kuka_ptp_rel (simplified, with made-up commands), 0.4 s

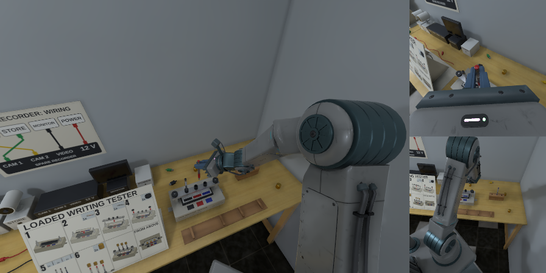R joints -16 28 16 122 100 37 35, 443 391 1017, 9 83 -55, 99 -11 0, 8. Torso joints 548. Base. Camera 2 183 1571, 72 29 -63, 38 -93 0

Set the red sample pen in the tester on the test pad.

PTP_REL {A1 -0.98, A2 2.80, A3 0.45, A4 0.05, A5 1.28, A6 0.34, A7 -4.24}
GRIP(0.2)
